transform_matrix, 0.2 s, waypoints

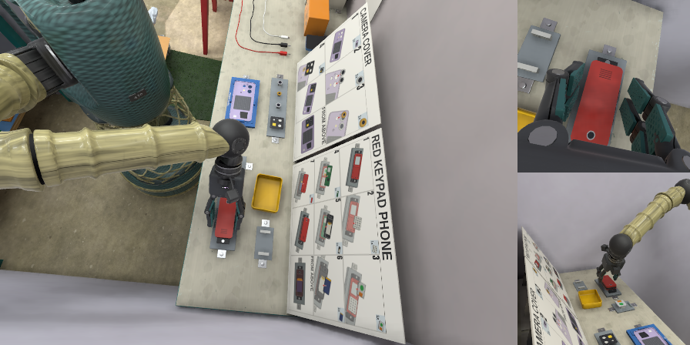R 734 -18 60, 44 -42 -80, -69 -72 -1, 60. Camera 864 -76 738, -24 29 -93, 62 78 8
matrix: 0.571 -0.695 0.437 0.734 -0.557 -0.719 -0.416 -0.018 0.603 -0.006 -0.797 0.060; gripper: 0.060

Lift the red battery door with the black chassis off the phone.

matrix: 0.571 -0.694 0.438 0.734 -0.557 -0.720 -0.415 -0.018 0.603 -0.007 -0.798 0.054
